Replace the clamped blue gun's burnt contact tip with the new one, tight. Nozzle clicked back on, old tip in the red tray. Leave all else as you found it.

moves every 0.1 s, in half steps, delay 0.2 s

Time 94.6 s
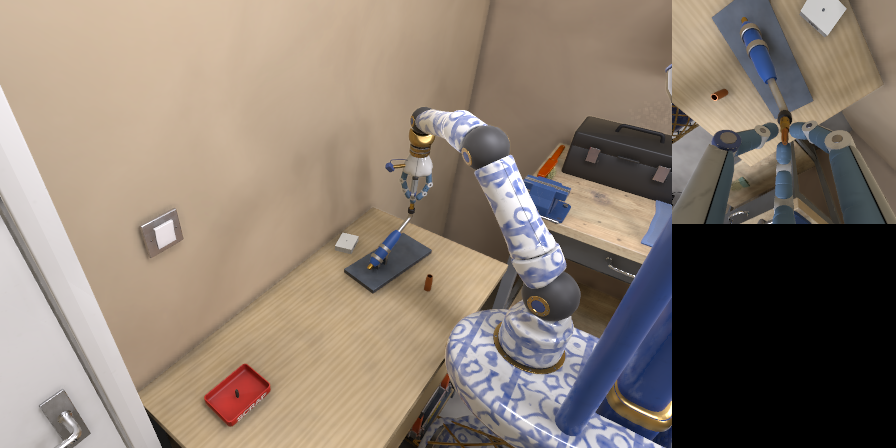C537 R563687538500600500516500599017t500484647i514508647m486508647e583607462

R500500500497394501500
R500500500499394502500
R502500501500394500500e514498504
R502500501500394500500
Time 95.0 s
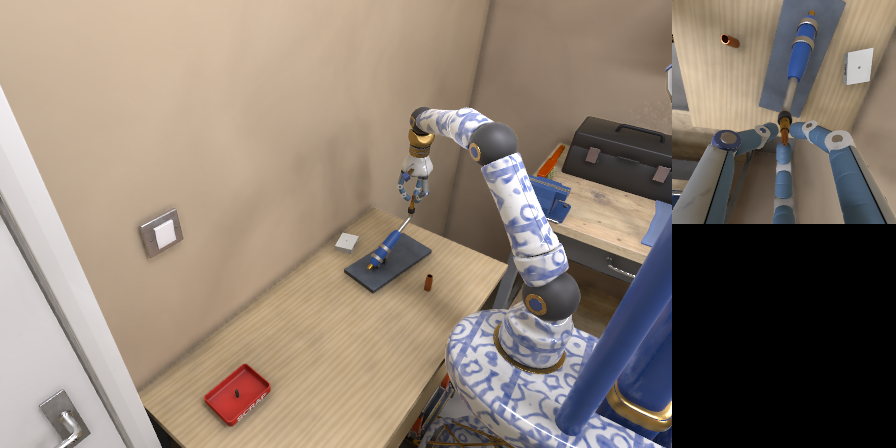C537 R563688538500600499441501581017t500484647i514508647m486508647e587606463

R500500500500394500500
R502500501500394500500
R500500500500394500500
R500500500500394500500
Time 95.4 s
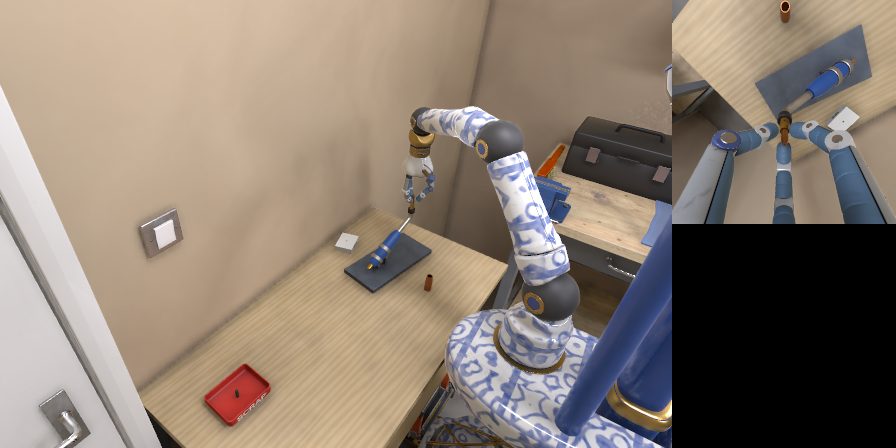C537 R564688539500600500401500515017t500484647i514508647m486508647e591606465

R500500500497394501500
R500498500497394501500
R500500500500394500500
R501500498502394501500
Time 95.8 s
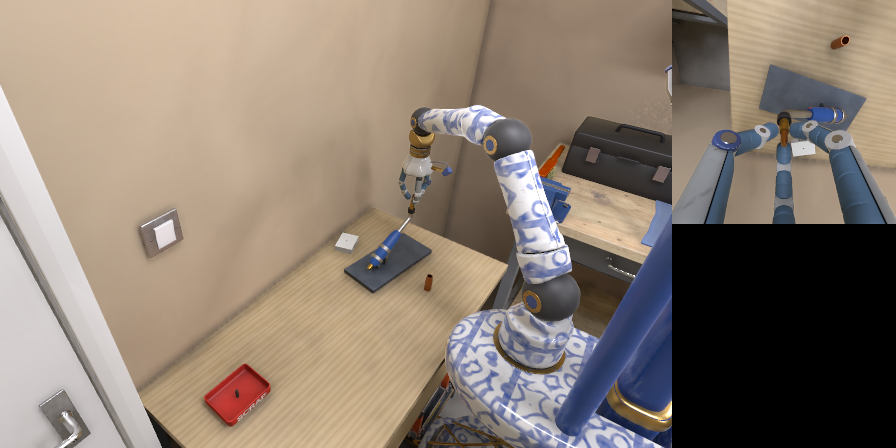C537 R564688539500600500420500440017t500484647i514508647m486508647e595606466

R501500498500394500500
R500498500500402500500
R499500502499438502500
R500500500
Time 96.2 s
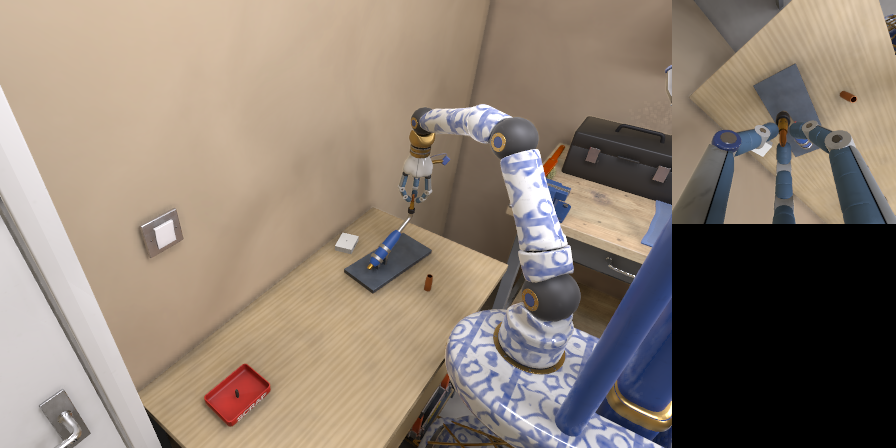C537 R564688538501600500487500401017t500484647i514508647m486508647e599606468

hold
hold
Rt500505500i496498500m505497500
hold
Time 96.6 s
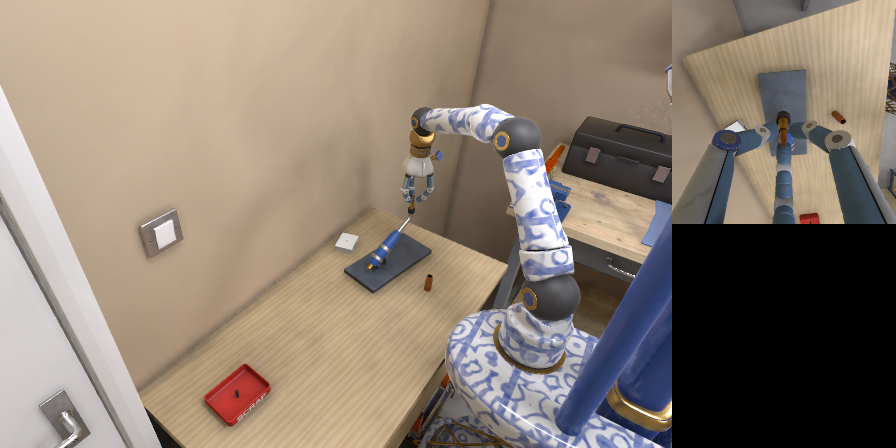C537 R564688539500600500514500401017t500484647i514508647m486508647e601606469

Rt500505500i495498500m505497500
R498500499500504500500t500505500i495497500m505497500
R500500500500516500500t500500499i495497500m501499499
R500500500500532500500t500499499i497498500
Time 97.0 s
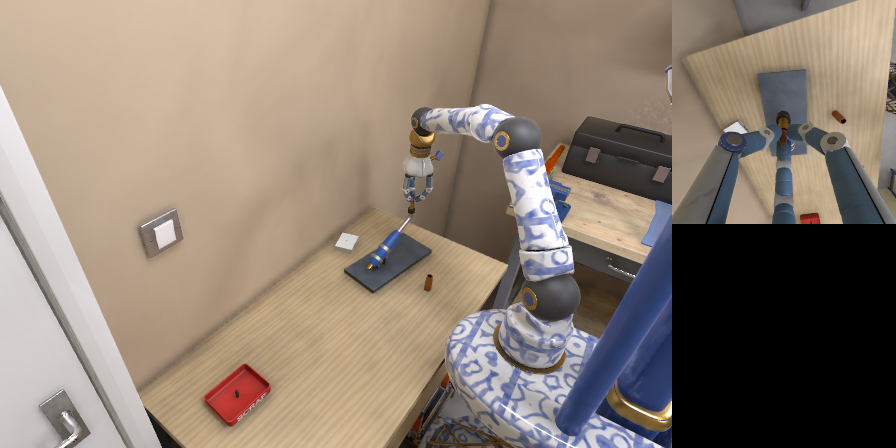C537 R564688539500600500514500401007t500489647i510506647m490506647e601606469

R500500500501558498500t500506497i495497496m507496496
R500500500501580498500t500510496i490495493m512493493
R500500500500594500500t500512495i487493491m516490491
R500500500500602500500
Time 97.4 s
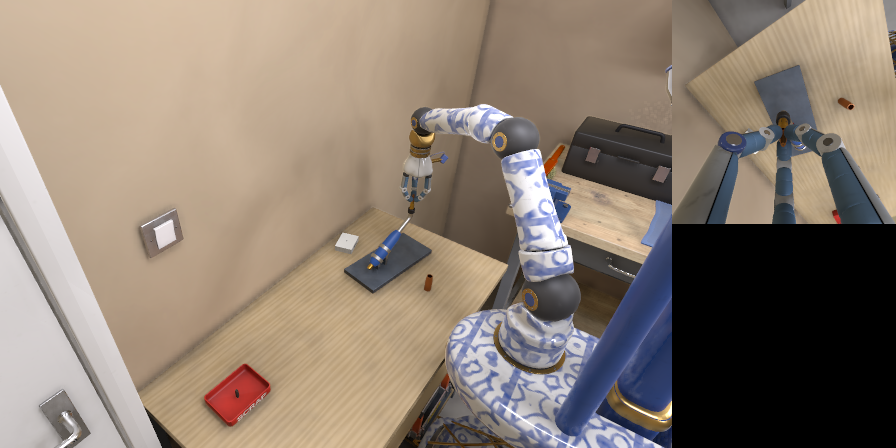C537 R564688539500600500481500402005t500489646i508504647m491506647e599606468

R500498500500604500500i487493492
R500498500500606500500e474500491
R500500500501606498500m514489491
R500498500501606498500
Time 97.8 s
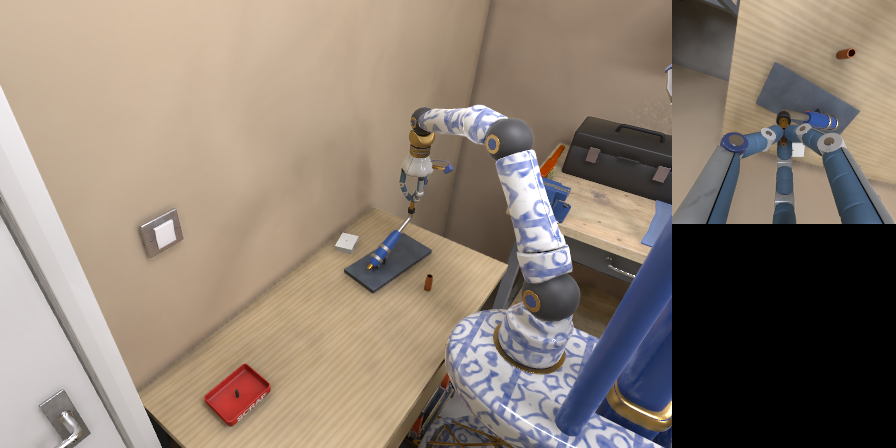C537 R564688539500600500419500442003t500490646i508504646m492506647e596605467

R500498500500606500500
R500498500500606500500
R500498500500606500500
R500498500500606500500
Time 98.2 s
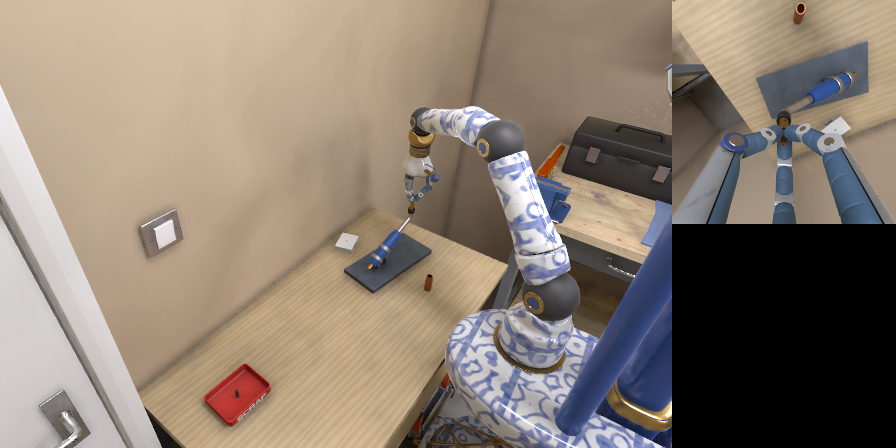C537 R563688539500600500401500517003t500490647i508504646m492506647e591606465

R500498500500606500500
R500498500500606500500t500511494i486494491m513489490
R501498498501606498500
R501498498501606498500
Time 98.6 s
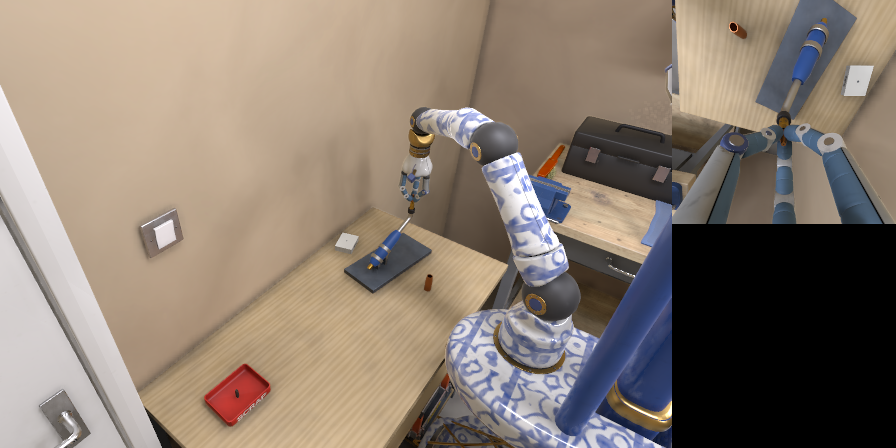C537 R563688539500600500443500582003t500490647i508504646m492505647e587606463

R501498498500606500500
R501498498500606500500
R501498498500606500500
R501498498500606500500
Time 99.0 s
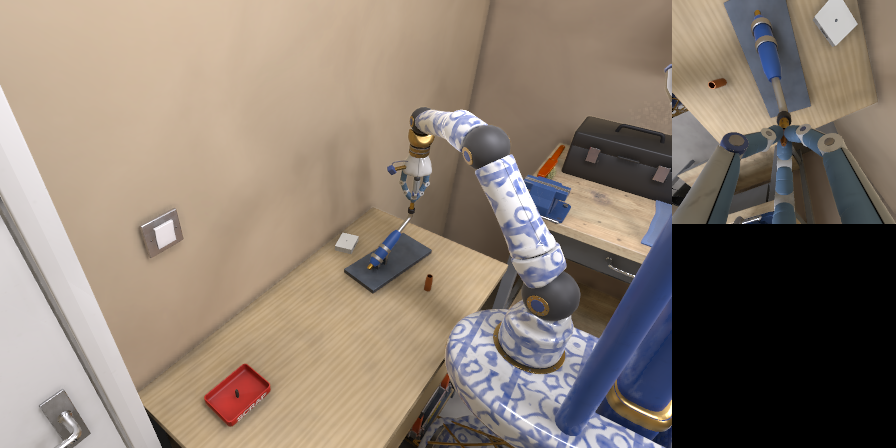C537 R563688539500600500518500598003t500491646i508505646m492506647e583608462

R501498498500606500500
R501498498501606498500m513488491
R501498498501606498500e472512490
R501498498500606500500
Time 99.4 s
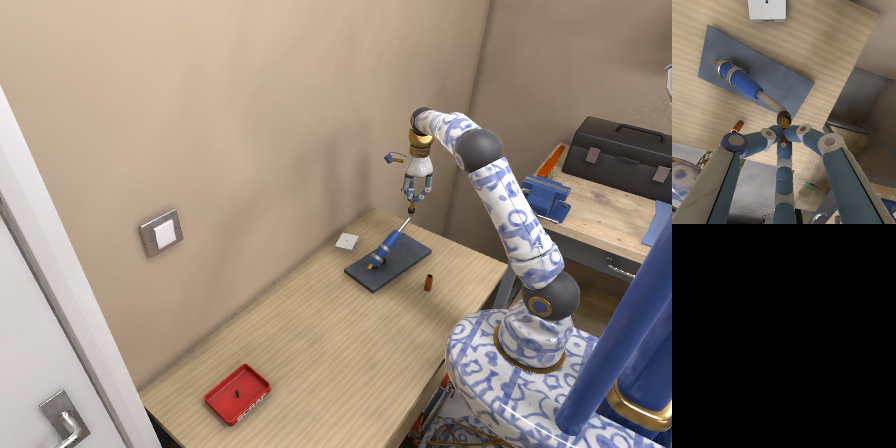C537 R563688539499600500583501556003t500491646i508505646m492506647e579609461

R501498498502606501500
R501498498501606498500
R499496497501606498500
R499498497500598500500
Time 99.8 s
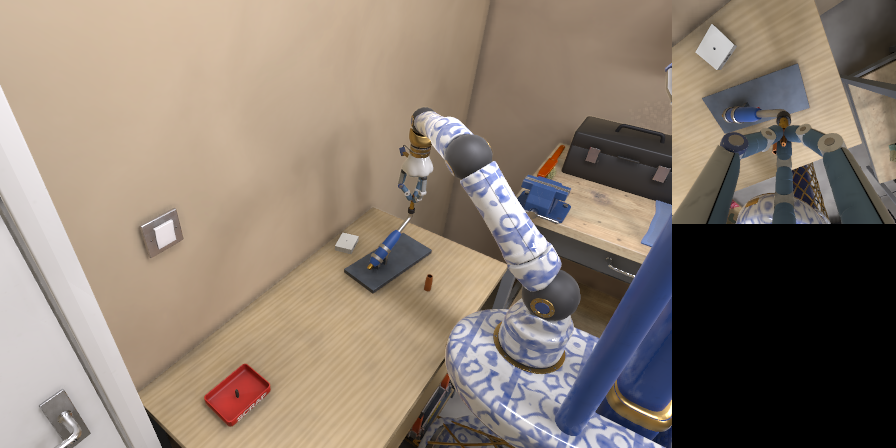C537 R563688539499600500598501481003t500490646i508505646m492505647e573612459

R501498498500562500500
R500496500500522500500
hold
hold
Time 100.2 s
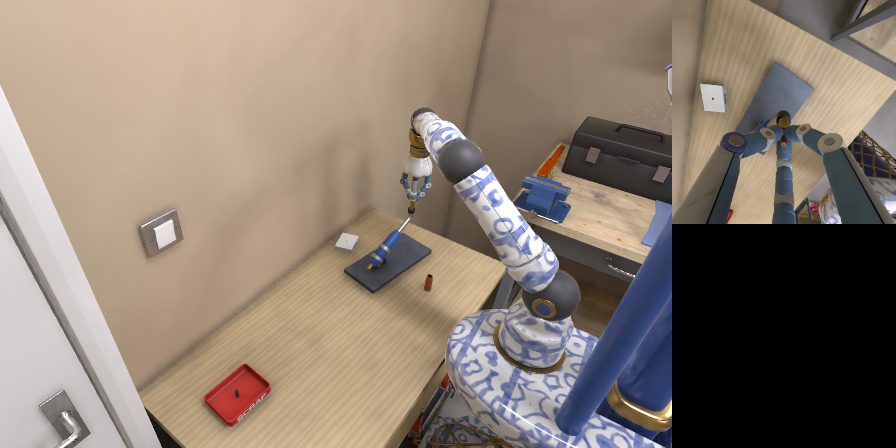C537 R563688539500600500572500431003t500490646i508505646m492505647e570614458

Rt500506497i493497496m507494496
R499498497500496500500t500499500i500499500m501500500
R499498497500484500500i501500500m499500500
R498498499500466500500t500499500i501501500m498501500
R500498500500442500500t500499499i501501499
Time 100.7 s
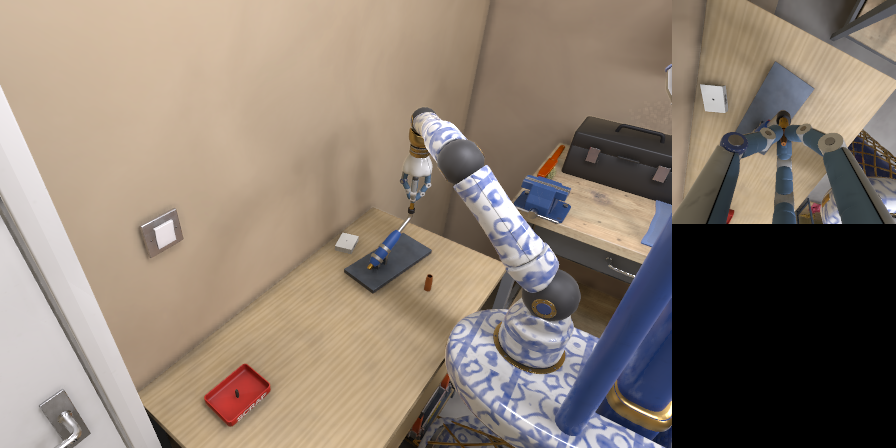C537 R563688539500600500573500431005t500489647i509505647m491506647e570614458

R500498500500422500500t500497499i501501499m497501499
R502500501500408500500t500496500i503502499m496502499
R500500500500398500500i503502500
R500500500500394500500
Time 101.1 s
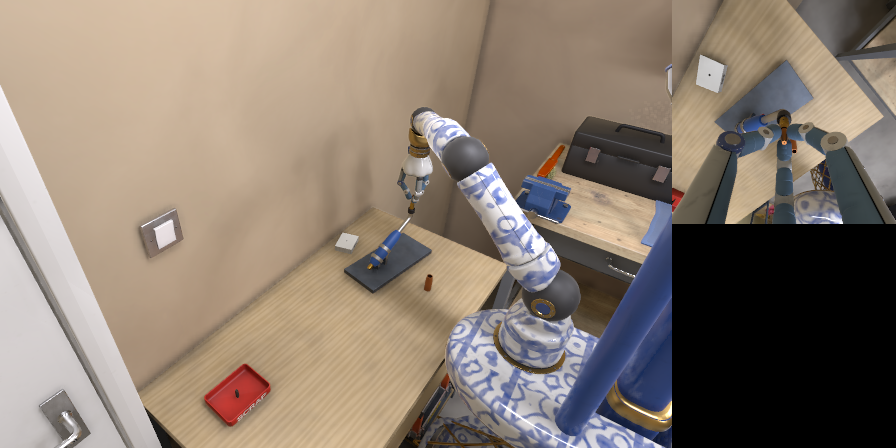C537 R563688538500600500594500465009t500487646i511506646m489506647e572612459

R501500498500394500500e517492505
R500498500497394501500
R500500500497394501500
R502500501500394500500
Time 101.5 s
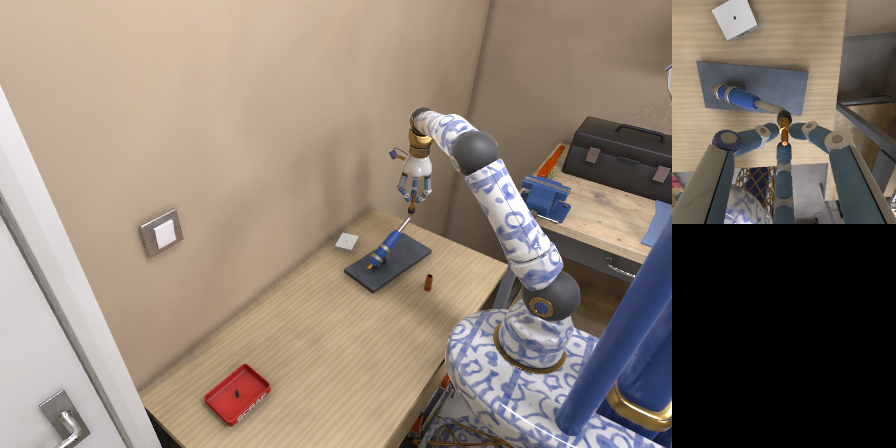C537 R563688538500600500591500541016t500484646i514508646m486508646e577610460

R500500500500394500500
R500500500500394500500
R500500500499394502500
R501498498499394502500
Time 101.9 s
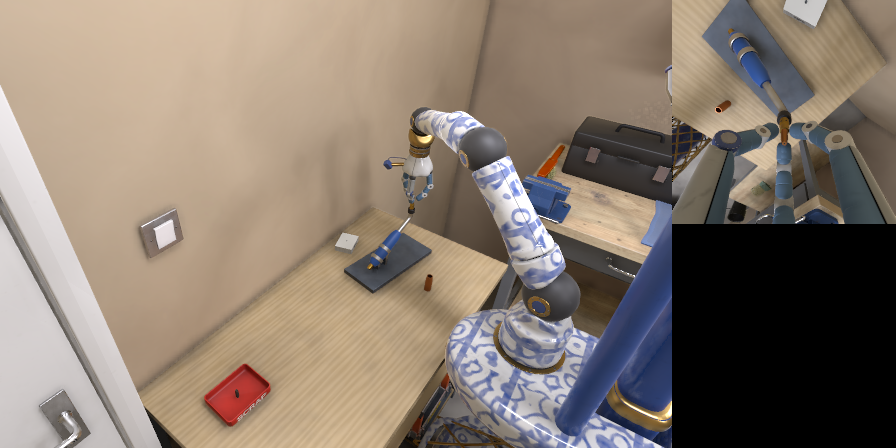C537 R563688538500600500535500594016t500484647i514508646m486508646e581608461

R500498500500394500500
R500500500498394499500
R500500500498394499500
R502500501500394500500
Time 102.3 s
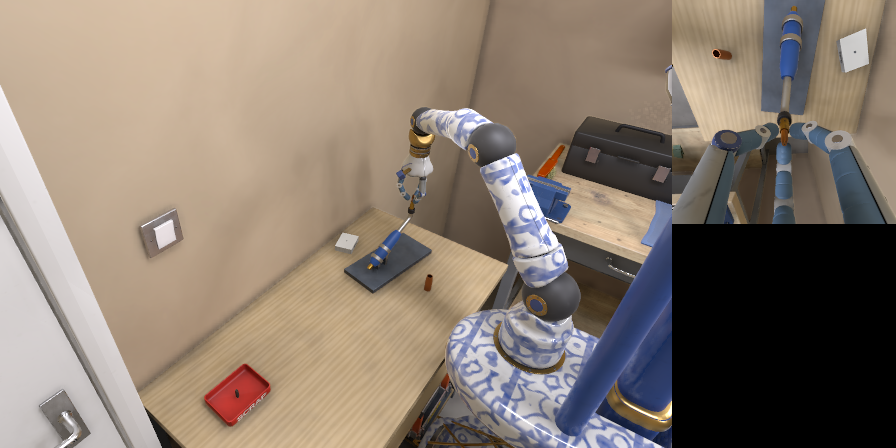C537 R563688538500600500458500591016t500484647i514508646m486508646e586607463

R502500501499394502500
R500500500499394502500
R500500500500394500500e511498505
R501500498500394500500
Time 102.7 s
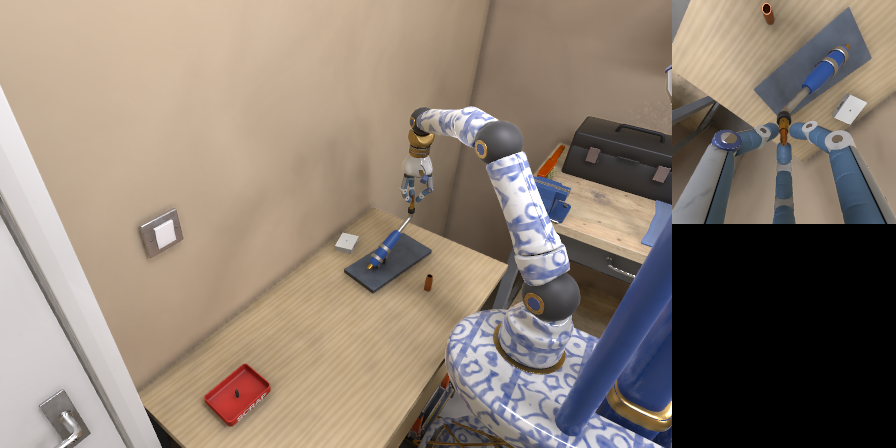C537 R563688539500600500406500534016t500484647i514508646m486508646e590606465

R500500500500394500500
R502500501500396500500
R500500500500396500500
R500500500500394500500
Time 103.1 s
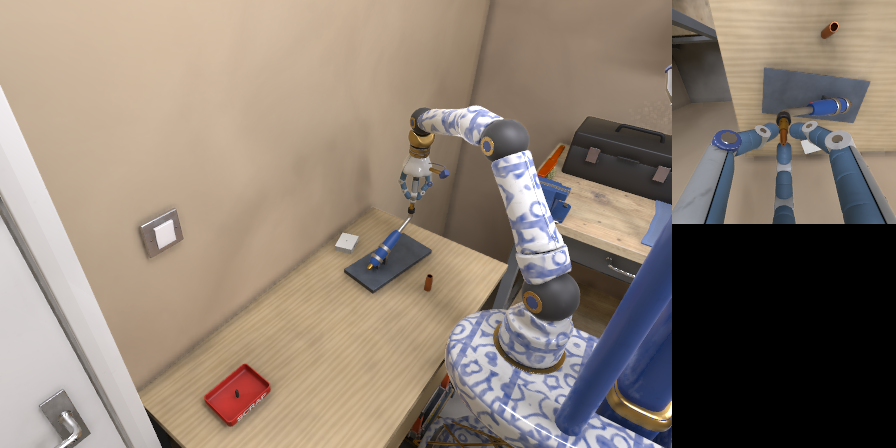C537 R564688539500600500410500457016t500484647i514508646m486508646e594606466

R500500500499394502500
R500500500499394502500
R500498500500402500500
R500498500500438500500
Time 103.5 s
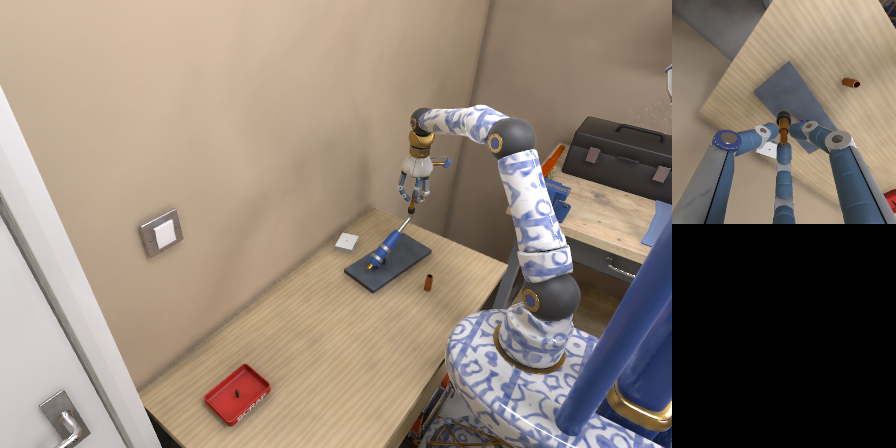C537 R564688539500600500467500406016t500484647i514508646m486508646e598606468

R500500500500476500500
hold
hold
R500500500500502500500t500503500i498499500m502499500
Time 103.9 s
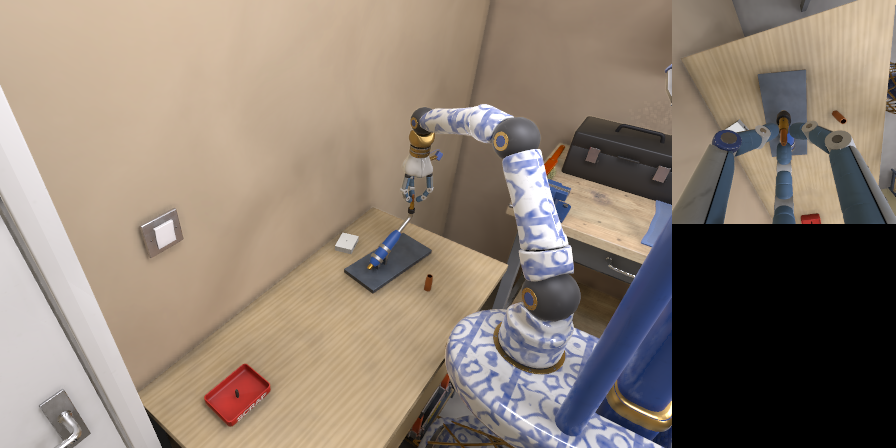C537 R564688539500600500514500401016t500484647i514508646m486508646e600606469

Rt500505500i496498500m504498500
R500500500500502500500t500505500m504498500
R500498500500504500500t500505500i496497500m504497500
R500498500500516500500t500503500i496497500m504497500
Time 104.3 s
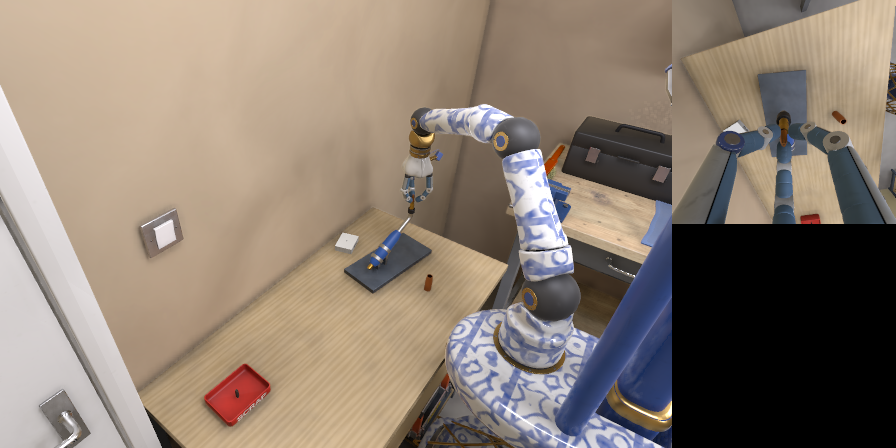C537 R564688539500600500514500401010t500488647i511507646m488507647e600606469

R501500498500534500500t500499500i496497500m500499500
R501500498500558500500t500503498i497498498m503498498
R500500500500578500500t500508496i492497495m508495495
R500500500500590500500t500513494i488495492m514492492
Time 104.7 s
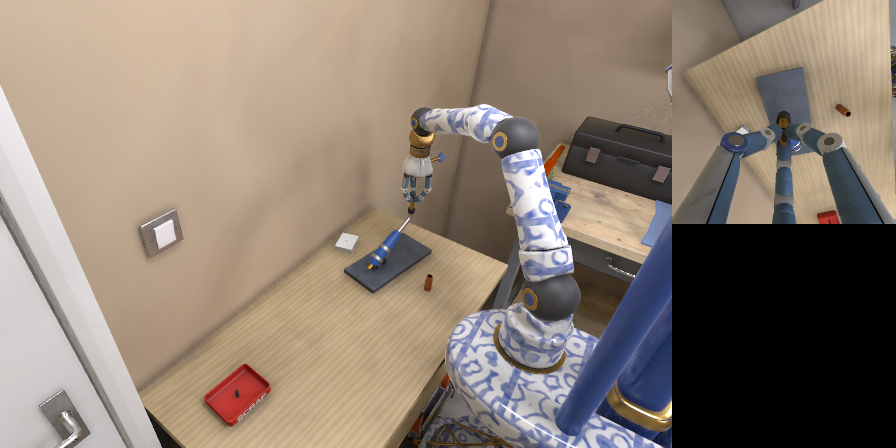C537 R564688539500600500495500400006t500489647i509504647m490506647e600606468

R500500500501594498500t500512494i487494492m514492491
R500498500501596498500
R500498500500598500500m513491491
R500498500500598500500
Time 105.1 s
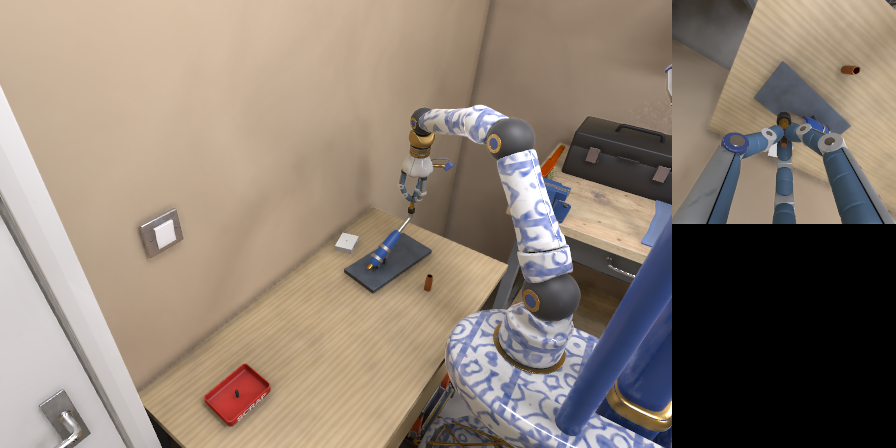C537 R564688539501600500434501425003t500491646i508504646m491506646e597606467

R498498499500598500500
R498498499500598500500
R500498500500598500500
R500498500501598498500
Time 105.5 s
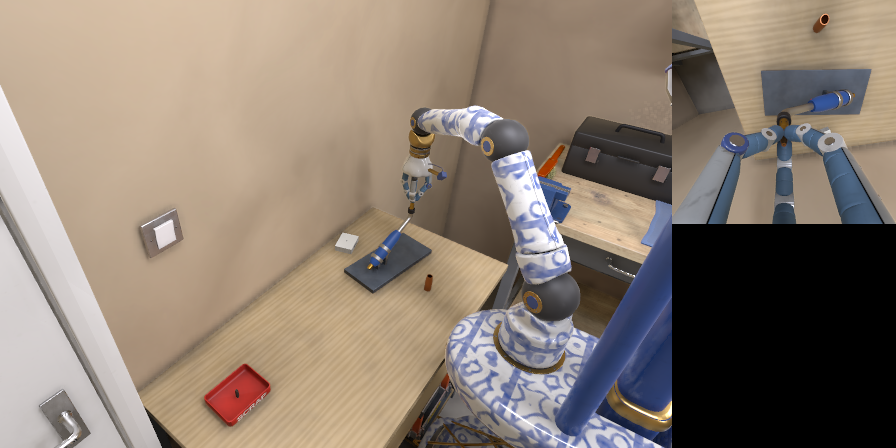C537 R564688538500600500401500488003t500491646i508504646m491506646e593606466

R500498500501596498500e475504492
R500498500500596500500
R500498500500598500500
R500498500500598500500m512490492
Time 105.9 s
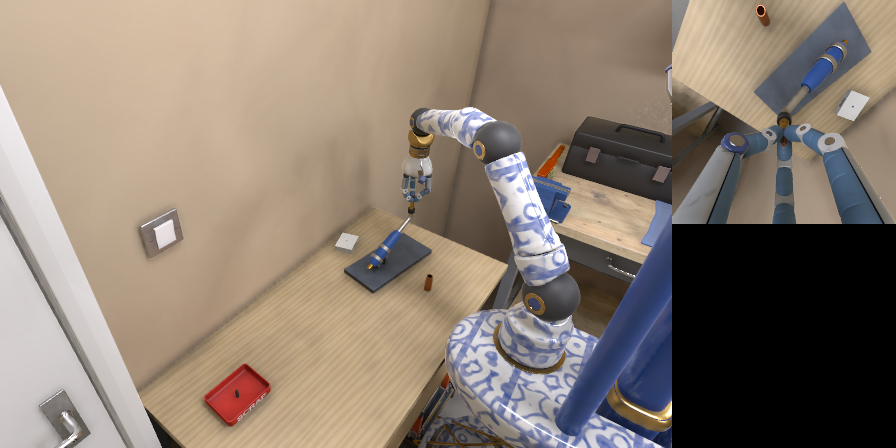C537 R563688538500600500418500557003t500491646i508504646m491506646e589606464

R500498500500590500500
R500498500500556500500
R500498500500522500500
hold
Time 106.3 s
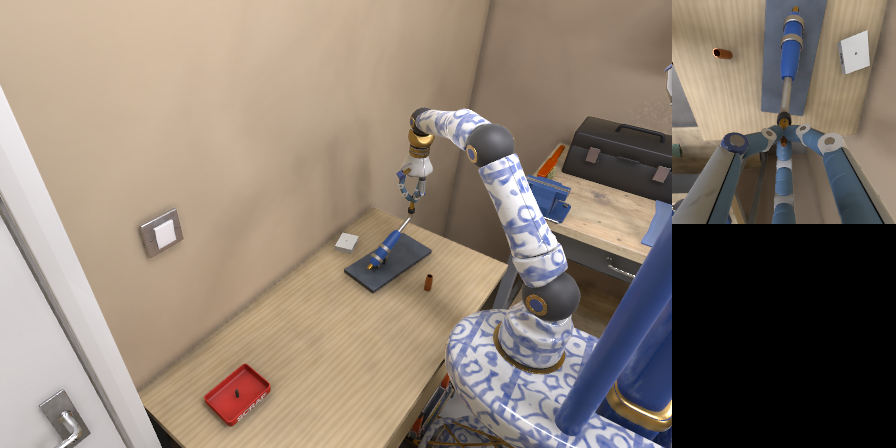C537 R563688538500600499471501596003t500491646i508504646m491506646e585607463

hold
R500498500501510498500t500513493i485493491m515489490
R500498500501522498500t500516491i481491487m519486486
R500498500500526500500t500517490i480491486m519486485
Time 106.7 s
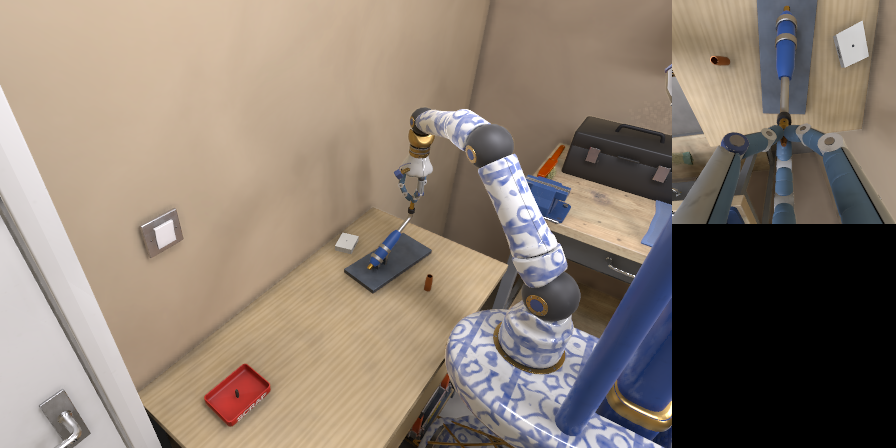C537 R563688538500600499476501597003t500491646i508504646m491506646e585607463

R501496498500526500500
R501496498500526500500
R500496500502526501500m519485485
R500496500502526501500
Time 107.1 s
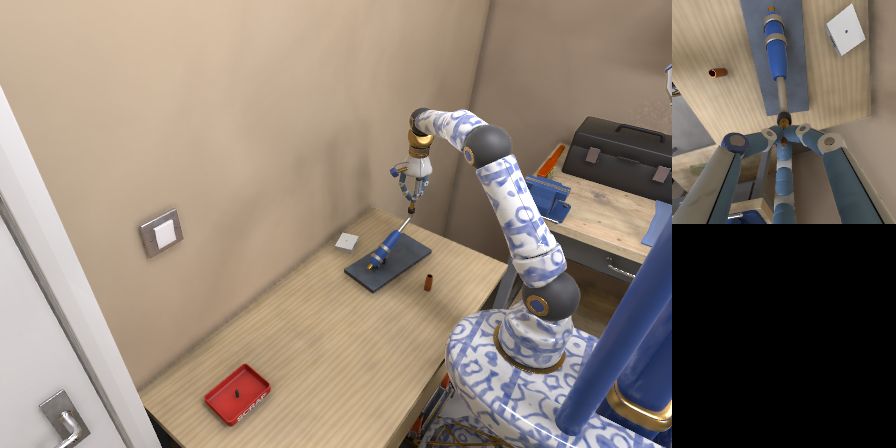C537 R563688538500600499495501600003t500491646i508504646m491506646e583608462

R501496498500528500500t500514492i483493489m516486488
R501498498500528500500t500512494i486495492m513488491
R500498500500526500500
R500496500500526500500i485495491m513487490
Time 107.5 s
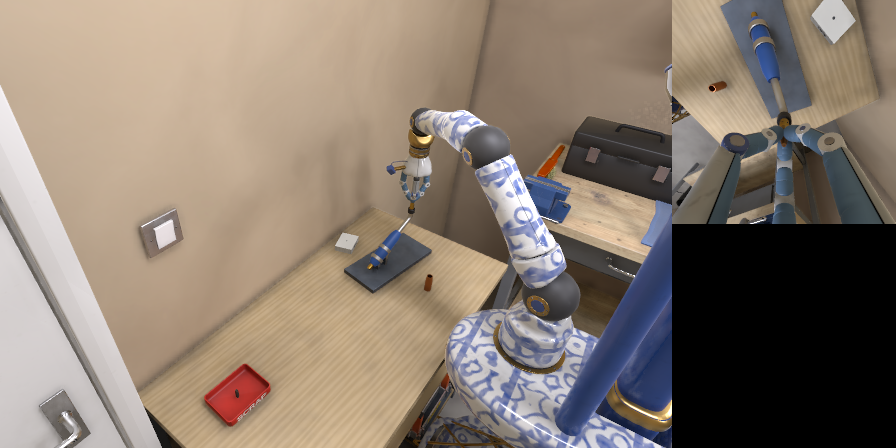C537 R563688539500600500515500599003t500491646i508504646m492506646e583608462

R500498500500526500500
R501498498500526500500
R501498498500526500500
R500498500500528500500i484496491m512486490
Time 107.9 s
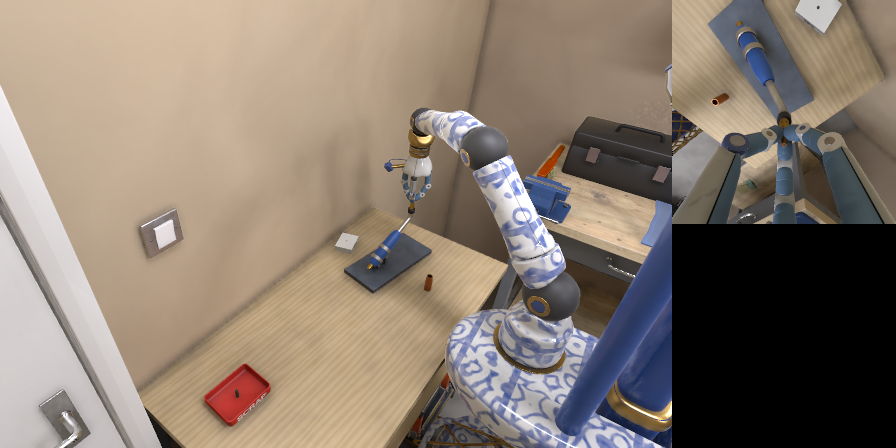C537 R563688539500600500534500594003t500491647i508503646m492506646e582608462

R500498500500528500500
R501498498500526500500
R501498498500526500500t500513492i483497490m512484489
R500498500500526500500t500514492i480496489m514483488
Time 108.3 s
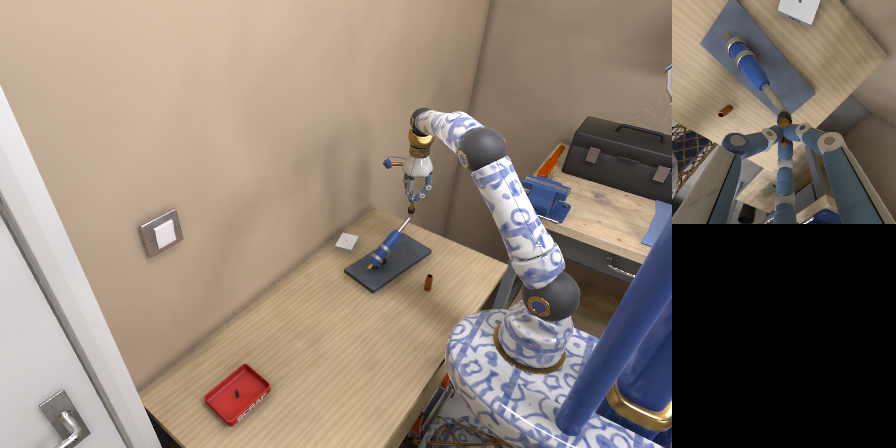C537 R563688538500600500552501585003t500491647i509503646m492507646e580609461

R500498500500526500500t500516491i478495487m515481486
R500496500500520500500t500514492i480497488m513482488
R500496500500512500500t500515491i478496487m515481486
R500500500500498500500t500516490i477495486m516480485
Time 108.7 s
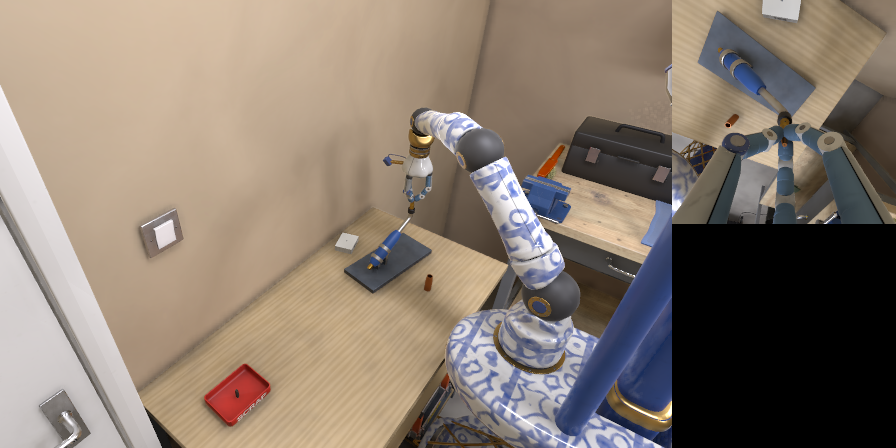C537 R563688538499600499567501574003t500492646i509503646m493507646e579609461

Ri477496486
Ri476496486
Rm515479485
hold
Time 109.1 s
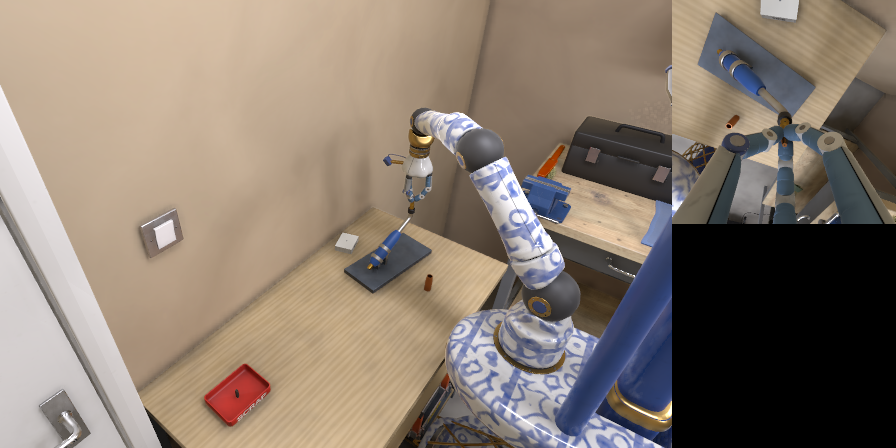C537 R563688538500600499567501574003t500492646i509503646m493507646e579609461

R500498500500502500500t500517490i475496485m516478484
R500498500500510500500t500518489i474496484m517478483
R500498500500518500500m517477482
R500498500500520500500
R500498500500520500500
R501498498500522500500
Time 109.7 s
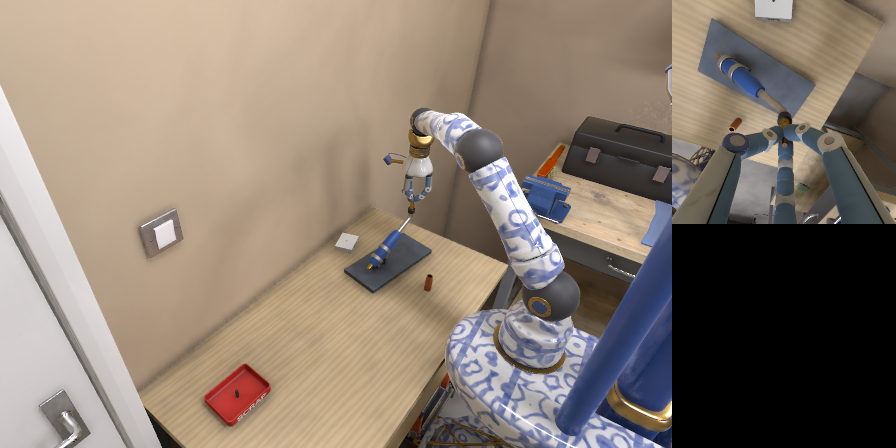C537 R563688539499600499573501568002t500492646i509503646m493507646e579609461

R501498498500522500500
R501498498500516500500t501518489i474498484m516476483
R500498500500510500500
R500498500500508500500t501518489i473499484m516475482
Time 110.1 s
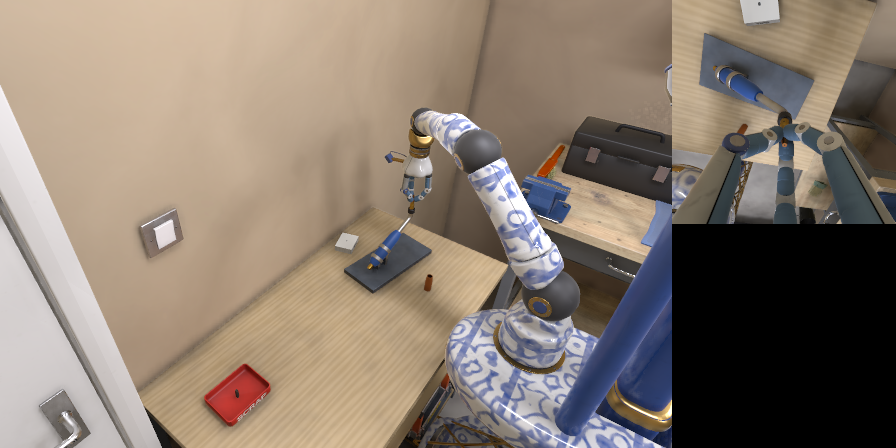C537 R563688538499600499583501556002t500492646i509502646m493507646e578610461

R501498498500508500500
R501498498500508500500
R500500500500498500500
Rt501518489i472501484m516474481
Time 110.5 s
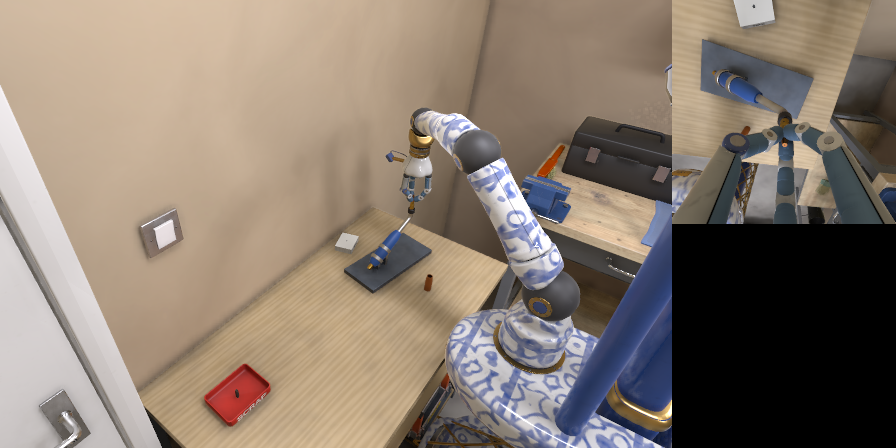C537 R563688538499600499586501551002t500492646i509502646m493507646e578610461

Rt501518489m515474482
hold
Rt501518489i472501484
R500498500500500500500t501509495i485499493m509486492
Rt500499500i499500500m501500500
Ri501501500m499500500
R500500500500500500500t500499500i501502500m498500500
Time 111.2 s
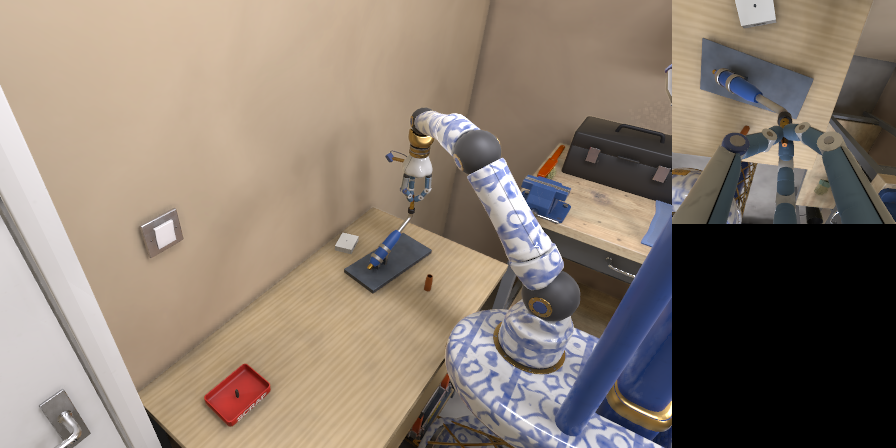C537 R563688539499600499585501553003t500491646i509502646m493508646e578610461

R500494500t500499499i501502499m498499499
R500480500t500498500i502502500m497500500
R501462498t500491500i507506500m491502500
R502448494t500486500i511509500m487505500
R505452478t500483500i514511501m484507500
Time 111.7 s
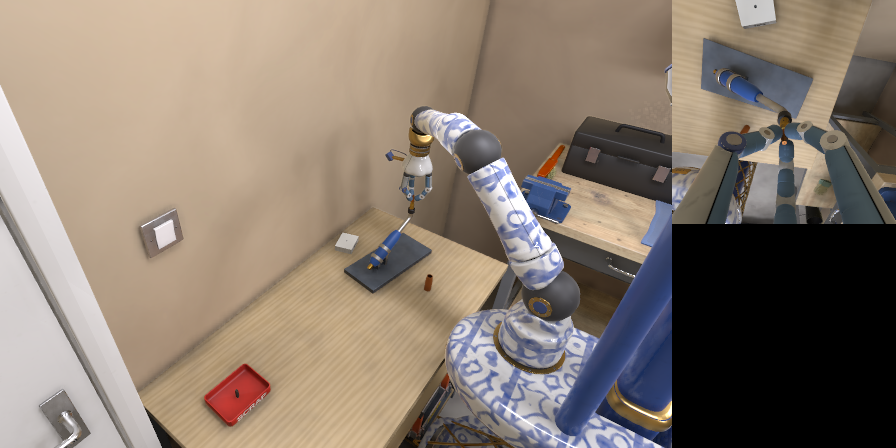C537 R563686539499600499585501553008t500489646i511503646m490509646e578609461

R514472454t500482500i516511501m483508500
R519502430t500484500i514509500m486508500
R523534416i509506500m491505500
R523560416i505503500
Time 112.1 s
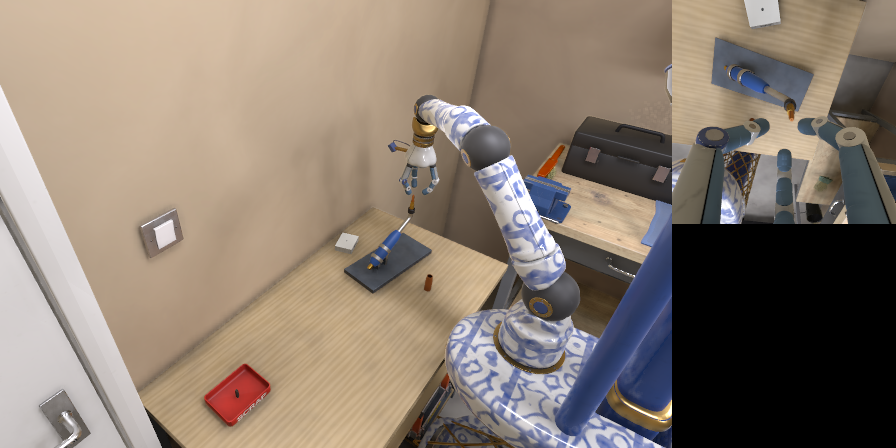C537 R564678533499600499585501553045t500470646i526515647m474515646e581604455

R521576426501500498500
R518584434
R517588435
R519586436
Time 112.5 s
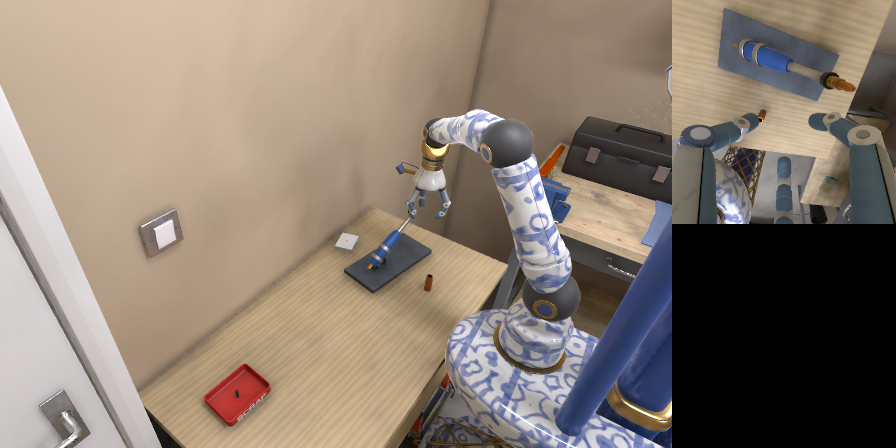C537 R569689517499600500585501553065t500460646i535520647m465520646e585596443

R519588436
R516586442
R514582454
R509568469
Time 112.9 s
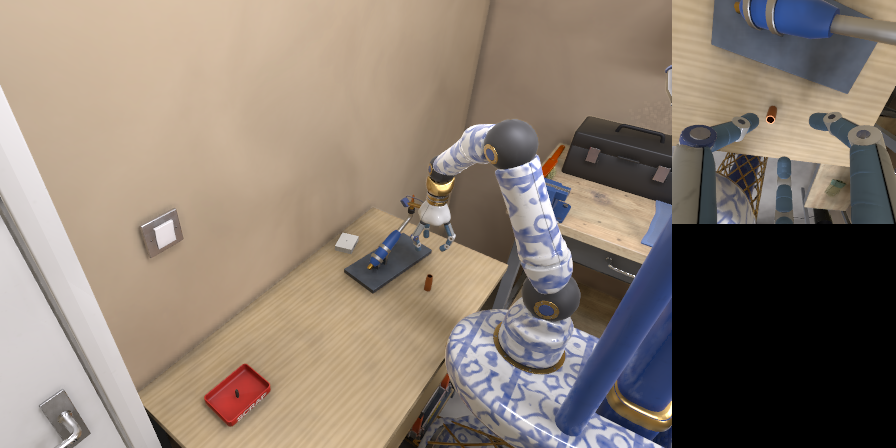C537 R573709503499600500585500553065t500460646i535520647m465520646e585595441

R504548486
R502526494
R503510499
R500502500500500500500
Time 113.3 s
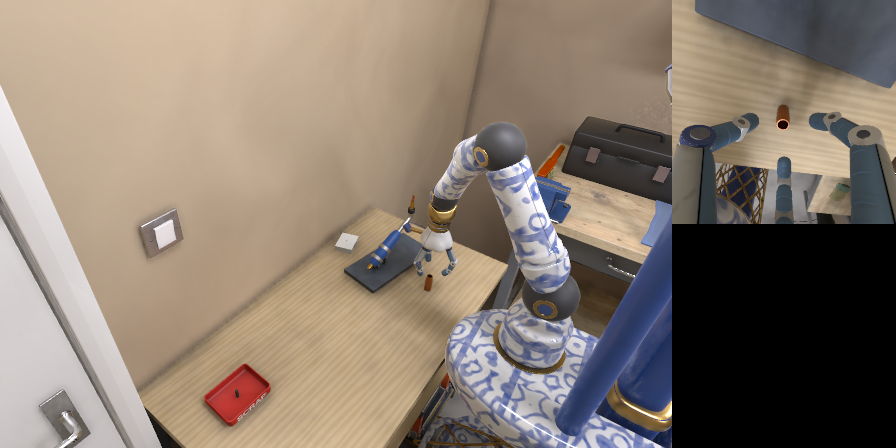C537 R575724496500600500585500553065t500460646i535520647m465520646e582598445

hold
hold
hold
hold
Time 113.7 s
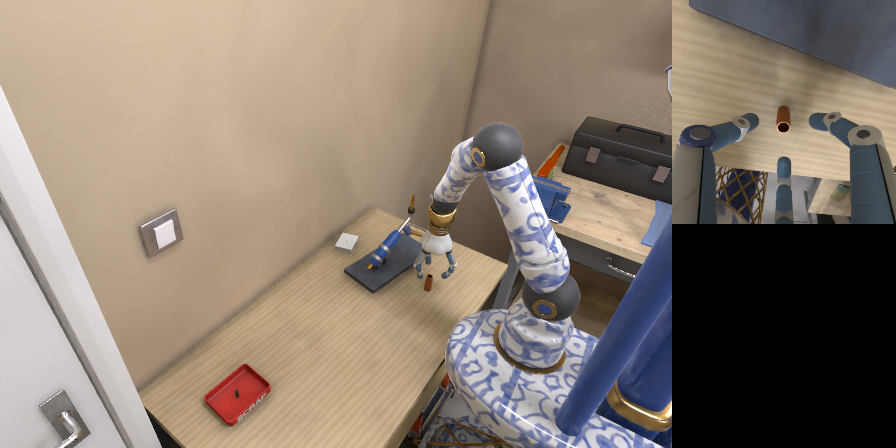C537 R575725496500600500585500553065t500460646i535520647m465520646e581599445

hold
R500512500t500505500i495497500m504497500
R500528500t500511500i490494500m509494500
R502548501t500511500i490494500m510494500
R503560499t500512500i490494500m510494500
R501552498t500511500i490494500m510495500
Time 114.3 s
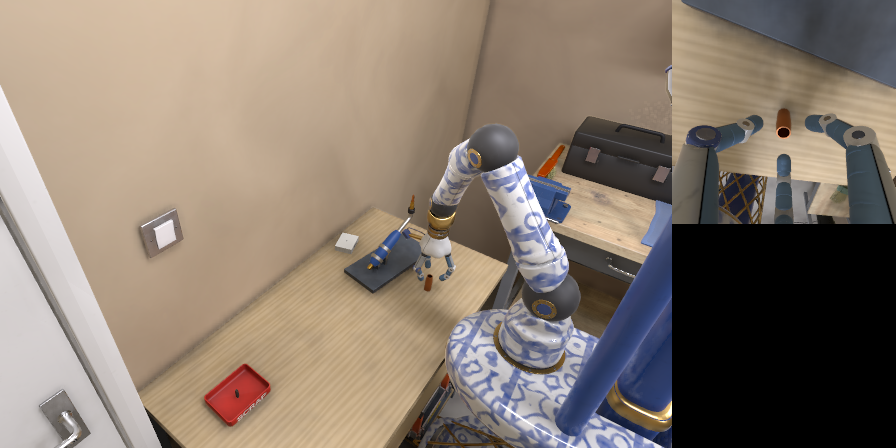C537 R575729496500600500585500553051t500467646i529517647m471517646e580600447

R500536500t500512500i490494500m510494500
R500516500t500507500
Rt500504498i493496497m506497497
Rt500501500i498499500m501499500
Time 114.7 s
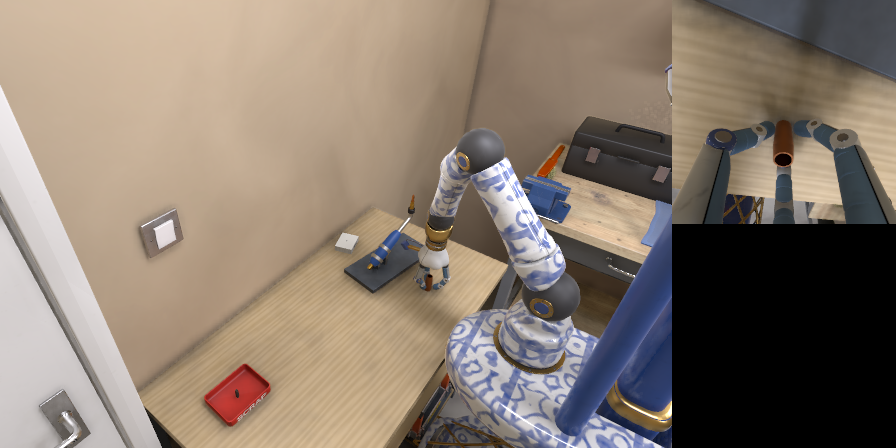C537 R575739496500600500585500553024t500481647i517510647m482510647e577606455

Rt500503499i495497498m504498498
Rt500510496i488493494m512493494
Rt500516492i480489487m520489488
Rt500516492i480488487m521489488
